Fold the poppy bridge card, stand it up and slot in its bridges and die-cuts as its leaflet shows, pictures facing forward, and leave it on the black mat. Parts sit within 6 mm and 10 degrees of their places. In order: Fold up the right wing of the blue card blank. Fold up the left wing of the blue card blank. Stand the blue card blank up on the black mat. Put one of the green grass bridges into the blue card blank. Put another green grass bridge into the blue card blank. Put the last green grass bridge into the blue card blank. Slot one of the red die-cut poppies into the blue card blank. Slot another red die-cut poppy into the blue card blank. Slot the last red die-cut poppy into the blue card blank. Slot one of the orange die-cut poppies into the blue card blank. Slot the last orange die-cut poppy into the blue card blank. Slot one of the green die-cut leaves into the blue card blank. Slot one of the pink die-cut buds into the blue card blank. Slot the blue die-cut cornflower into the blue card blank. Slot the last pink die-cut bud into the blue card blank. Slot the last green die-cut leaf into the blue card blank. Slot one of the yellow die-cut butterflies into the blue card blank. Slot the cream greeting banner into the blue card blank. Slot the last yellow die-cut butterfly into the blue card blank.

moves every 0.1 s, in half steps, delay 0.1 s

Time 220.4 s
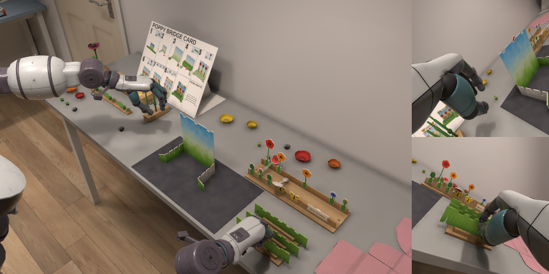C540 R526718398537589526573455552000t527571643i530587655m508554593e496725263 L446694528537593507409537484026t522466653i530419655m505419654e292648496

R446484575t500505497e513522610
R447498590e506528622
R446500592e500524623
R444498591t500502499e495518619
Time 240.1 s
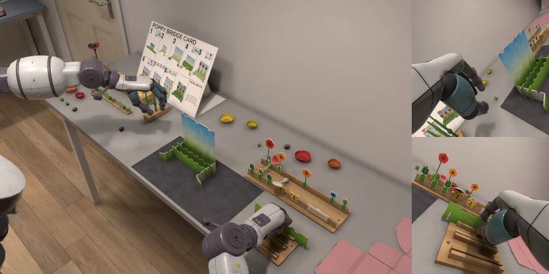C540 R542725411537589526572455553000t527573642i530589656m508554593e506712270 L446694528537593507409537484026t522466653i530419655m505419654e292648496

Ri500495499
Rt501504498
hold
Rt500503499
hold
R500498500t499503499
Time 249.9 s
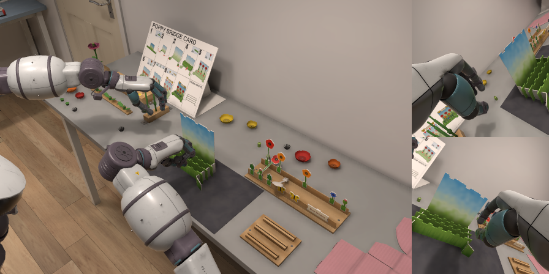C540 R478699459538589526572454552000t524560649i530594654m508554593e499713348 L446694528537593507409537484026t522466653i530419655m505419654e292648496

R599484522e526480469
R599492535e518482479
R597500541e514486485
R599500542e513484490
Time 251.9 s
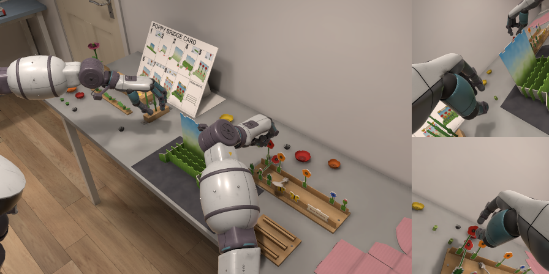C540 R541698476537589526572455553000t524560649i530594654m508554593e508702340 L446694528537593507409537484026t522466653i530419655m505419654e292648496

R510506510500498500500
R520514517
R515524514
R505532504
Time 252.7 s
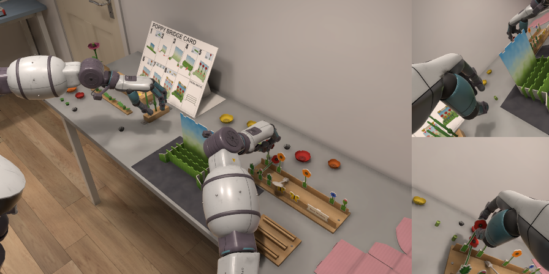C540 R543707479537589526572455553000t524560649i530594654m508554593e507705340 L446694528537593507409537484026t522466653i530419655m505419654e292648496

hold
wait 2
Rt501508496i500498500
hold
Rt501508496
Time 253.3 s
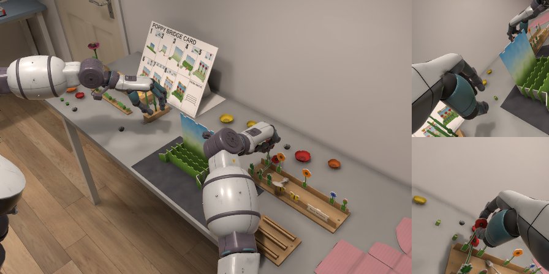C540 R543707479537589526572455553000t525565647i530593654m508554593e507705340 L446694528537593507409537484026t522466653i530419655m505419654e292648496

Rt502508496i500498501
Rt502508496
Rt502508495i500498500
Rt502507495i500498500
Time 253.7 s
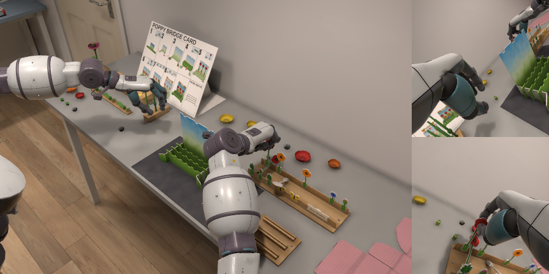C540 R543707479537589526572455553000t526571644i530592655m508554593e507705340 L446694528537593507409537484026t522466653i530419655m505419654e292648496

Rt502507495
Rt502507495
hold
Rt501505497
Rt501503499
R502496501
R500480500
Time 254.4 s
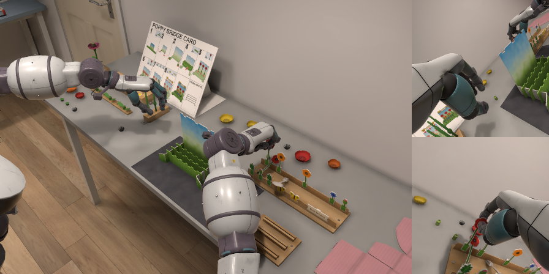C540 R543707479537589526572455553000t528575641i530592655m508554593e507705340 L446693528537593507409537484026t522466653i530419655m505419654e292648496

R494462498
R474448488t500503498
R450444477t499503498e510482497
R428462473e505492496
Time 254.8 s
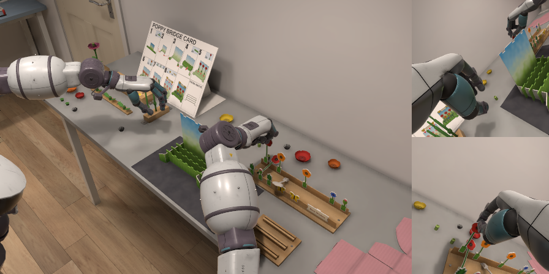C540 R539698477537589526572455553000t528576641i530591655m508554593e508703341 L446694529537593507409537484026t522466653i530419655m505419654e292648496

R412486474t498502499i500498500e496508499
R407500477e491516506
R407500477e490516510
R405500476t500501500e488514513
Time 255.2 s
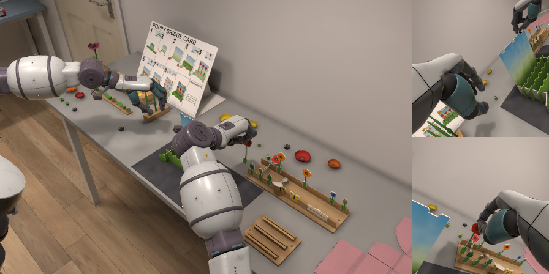C540 R521695472537589527571454553000t527576641i530591656m508554593e508704340 L446694528537593507409537484026t522466653i530419655m505419654e292648496

R405498476e485512516
R404498478e484512521
R406502479e482512527
R413506492e479510534
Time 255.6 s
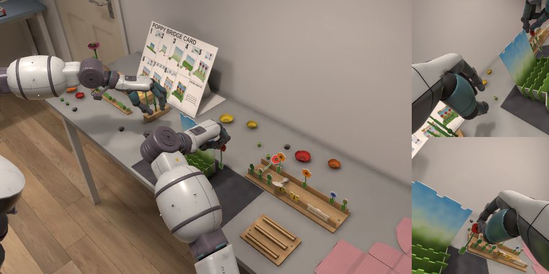C540 R500694467537589527571454553000t527576641i530591656m508555593e505707343 L446694528537593507409537484026t522466653i530419655m505419654e292648496

R424508511e476508542
R456514532e478502543
R489518547e482500534
R502514534e490498520
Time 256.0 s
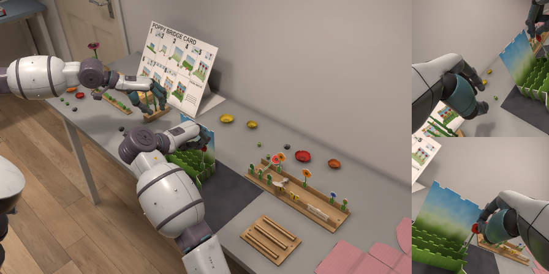C540 R487696471537589526572455553000t527576641i530591656m508555593e500709351 L446694528537593507409537484026t522466653i530419655m505419654e292648496

R502506511
R500500500
hold
hold
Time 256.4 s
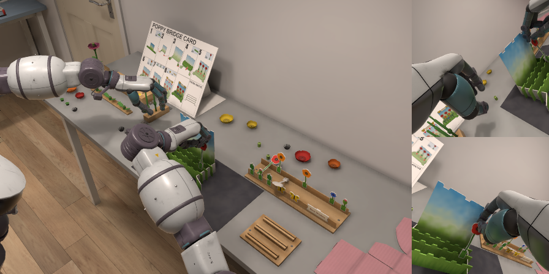C540 R488697474537589526572455553000t527576641i530591656m508555593e499709354 L446693528537593507409537484026t522466653i530419655m505419654e292648496

hold
R499486502
R497476500501502498500
R494482501512506491500
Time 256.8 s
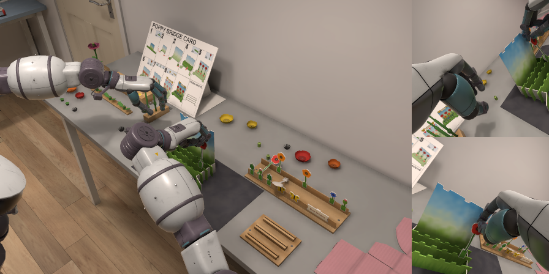C540 R488695474537589526572455553000t527576641i530591656m508555593e499708354 L446694528537593507409537484026t522466653i530419655m505419654e292648496

R494498501520510483500
R496510499524512481500e498516489
R497512500522510481500
R497508500513506490500
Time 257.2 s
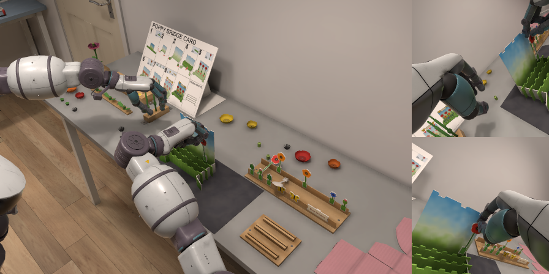C540 R487695474549580535569440540000t527576641i530591656m508555593e498710354 L446694528537593507409537484026t522466653i530419655m505419654e292648496

R497504500505502496500
hold
hold
R500500500495500504500
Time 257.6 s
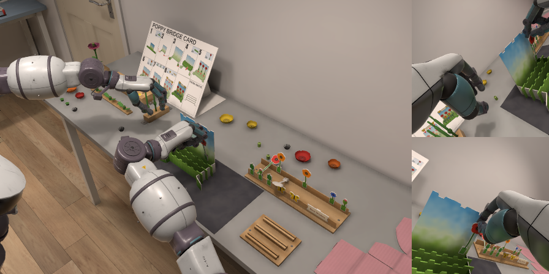C540 R487695475552576538567436537000t527576641i530591656m508555593e498711353 L446693528537593507409537484026t522466653i530419655m505419654e292648496

R500498500492500507500
R497496500494498508500
R497498500494498508500
R498498499491500508500
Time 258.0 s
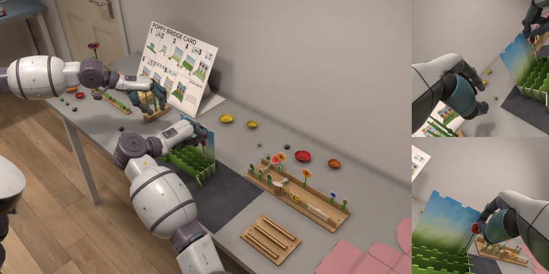C540 R486695474548581535570441540000t527576641i530591656m508555593e497711354 L446694528537593507409537484026t522466653i530419655m505419654e292648496

R498498499491500508500
hold
hold
hold
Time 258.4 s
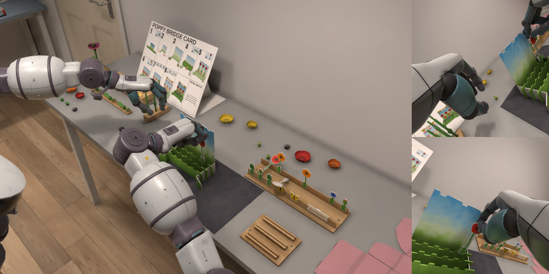C540 R486695474544584531573446543000t527576641i530591656m508555593e497710356 L446694528537593507409537484026t522466653i530419655m505419654e292648496

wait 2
R499504502
R499512502
R502518501
R506512505e502500497
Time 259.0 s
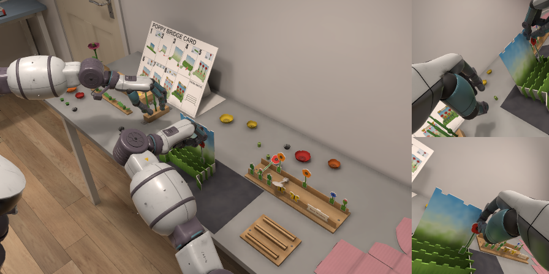C540 R486697474544584531573446543000t527576641i530591656m508555593e496711356 L446694528537593507409537484026t522466653i530419655m505419654e292648496

R508506509e503494500
R506508505
R500516500
R498518499
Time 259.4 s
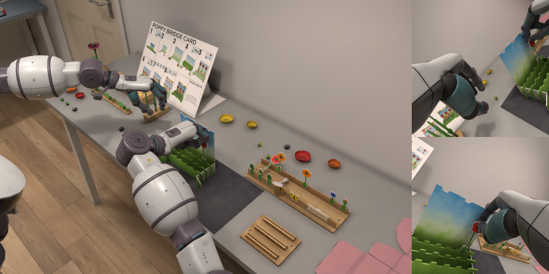C540 R487699475544584531573446543000t527576641i530591656m508555593e497711355 L446694528537593507409537484026t522466653i530419655m505419654e292648496

R498516499
R498510499
hold
R500502500
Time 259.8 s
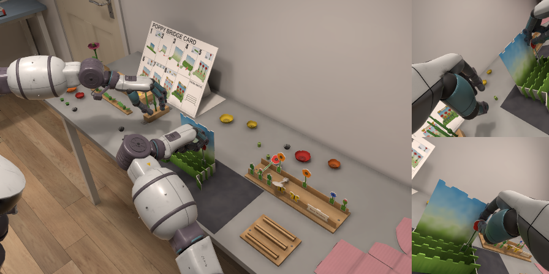C540 R486701475545584531573446542000t527576641i530591656m508555593e496713354 L446694528537593507409537484026t522466653i530419655m505419654e292648496

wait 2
R499498502
R499494502497500500500
R502490504493500502500
R504488505490500503500
R504494505
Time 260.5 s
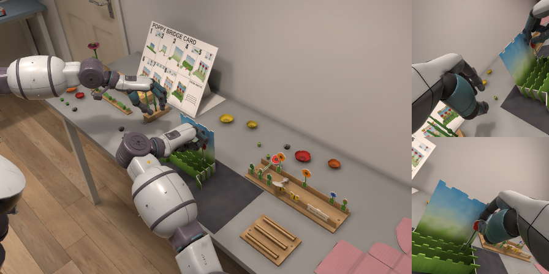C540 R487701475544585529573447544000t527576641i530591656m508555593e496712355 L446694528537593507409537484026t522466653i530419655m505419654e292648496

R503504502
R502512501
R500514500e504502495
R498514499502500497500
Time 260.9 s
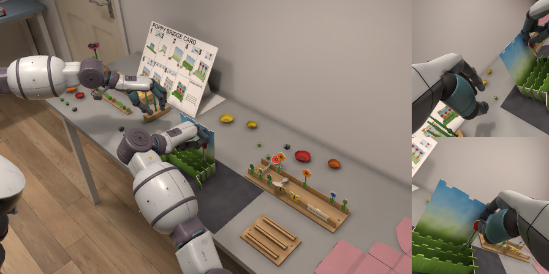C540 R487701476543586527573449545000t527576641i530591656m508555593e496712356 L446694528537593507409537484026t522466653i530419655m505419654e292648496

R498512496504500495500t501501499
R497510498
R500506500t502500499
hold
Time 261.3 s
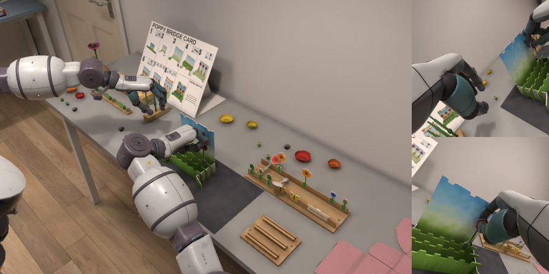C540 R487703475545585528572447544000t527576641i530592656m508555593e496712355 L446693528537593507409537484026t522466653i530419655m505419654e292648496

Rt502500499
Rt502501499
Rt501502499
Rt500503499
Rt500505499
Rt499505498
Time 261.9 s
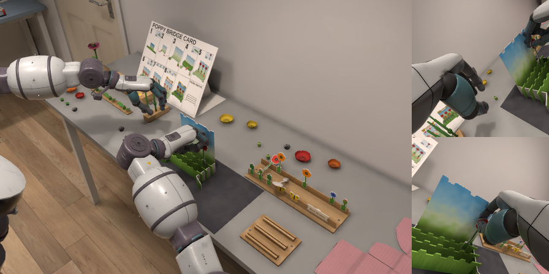C540 R487703476545585528572447544000t528576641i530592656m508554593e496712355 L446693528537593507409537484026t522466653i530419655m505419654e292648496

Rt499504499
hold
Rt501504496i499493499
Ri500494499
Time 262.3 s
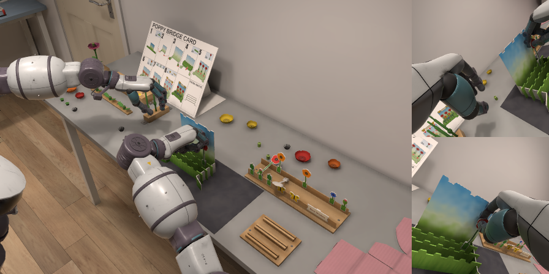C540 R487703476545585528572447544000t527577641i530593656m508555593e496712355 L446693528537593507409537484026t522466653i530419655m505419654e292648496

Rt502503497
Ri500495500
hold
hold
Rt501503498
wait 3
R500492500
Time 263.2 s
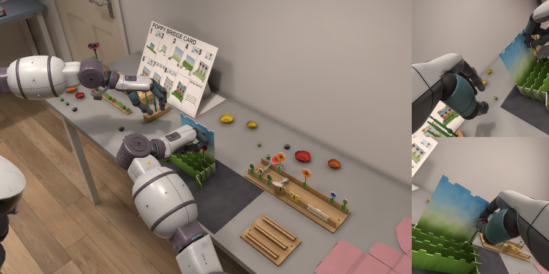C540 R487703476545585528572447544000t528576640i531591656m508554593e496712355 L446693528537593507409537484026t522466653i530419655m505419654e292648496

R499482502
R499476502
R497478500
hold
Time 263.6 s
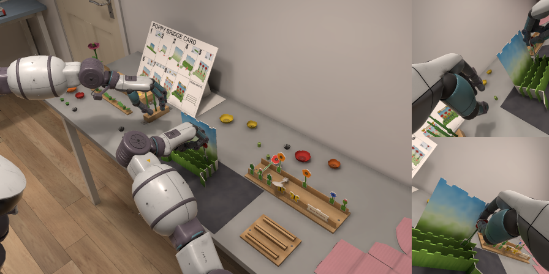C540 R487700476545585528572447544000t528576640i530590656m508554593e496711356 L446694528537593507409537484026t522466653i530419655m505419654e292648496

hold
R500500500
hold
hold
hold
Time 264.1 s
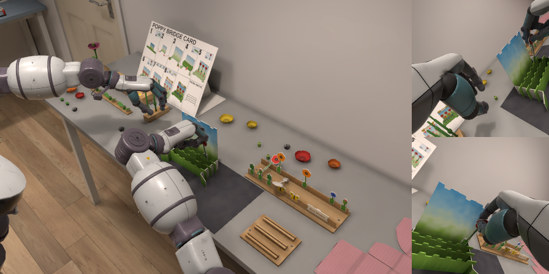C540 R486698476545585528572447544000t528576640i530590656m508554593e496711357 L446694528537593507409537484026t522466653i530419655m505419654e292648496

R502498504493496502500
R505496506486492505500
R508496506485490504500e510478503
R506496505485488504500e510478500
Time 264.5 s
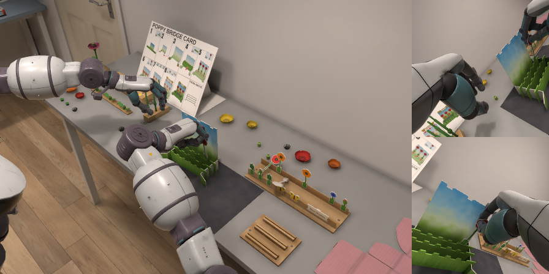C540 R487698476542587524571451550000t528576640i530590656m508554593e497709357 L446694528537593507409537484026t522466653i530419655m505419654e292648496

R506494505486488505500e509480502
R506496505486490505500
R505498504
hold
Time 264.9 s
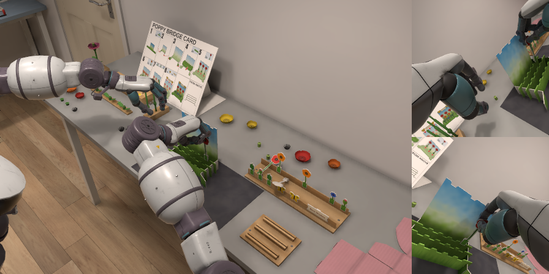C540 R488698477538591518569459560000t528576640i530590656m508554593e499705358 L446694528537593507409537484026t522466653i530419655m505419654e292648496

hold
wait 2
R500502500
R500506500
R500512500
